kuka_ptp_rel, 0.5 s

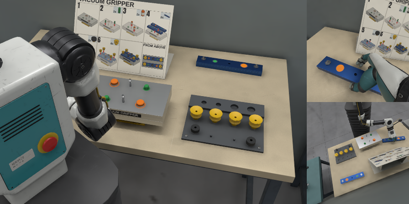R joints 5 15 91 -19 -69 90, 484 -409 38, 39 9 -92, 23 -97 0, 63, tips 15 8 124, 24 85 125, 7 86 125, -10 40 66, -22 39 60. Torso joints 434. Base. Camera -570 155 938, 50 -54 -68, -73 -68 -1

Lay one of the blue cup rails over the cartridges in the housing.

PTP_REL {A1 -0.05, A2 -0.49, A3 -2.79, A4 -0.91, A5 2.66, A6 1.05}
GRIP(45.1)
SET_thumb({thumb_x 0.2, thumb_y 5.9, thumb_z 0.0})
SET_index({index_x 0.0, index_y -8.2, index_z 0.0})
SET_middle({middle_x 0.0, middle_y -8.1, middle_z 0.1})
